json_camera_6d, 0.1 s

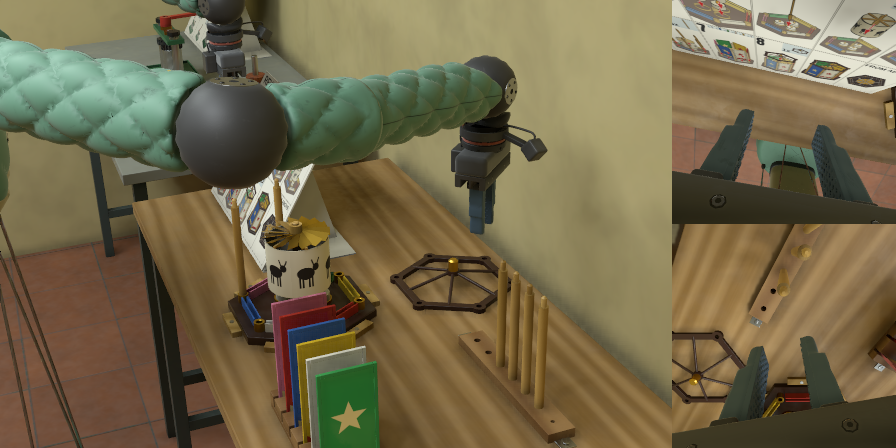R 218 -5 1535, 4 90 43, -46 40 -80, 29. L -206 -231 2020, 4 90 43, 33 39 -86, 50. Base. Camera 920, -4 -90 -43
{"right": {"position": [0.218, -0.005, 1.535], "rotation": [0.889, 0.166, -0.428, -0.457, 0.398, -0.795], "gripper": 0.029}, "left": {"position": [-0.206, -0.231, 2.020], "rotation": [0.944, -0.175, 0.279, 0.327, 0.393, -0.860], "gripper": 0.050}, "base": [0.000, 0.000, 0.000]}

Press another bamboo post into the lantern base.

{"right": {"position": [0.247, 0.025, 1.521], "rotation": [0.888, 0.161, -0.431, -0.458, 0.397, -0.795], "gripper": 0.029}, "left": {"position": [-0.207, -0.231, 2.019], "rotation": [0.944, -0.175, 0.279, 0.327, 0.392, -0.860], "gripper": 0.050}, "base": [0.000, 0.000, 0.000]}
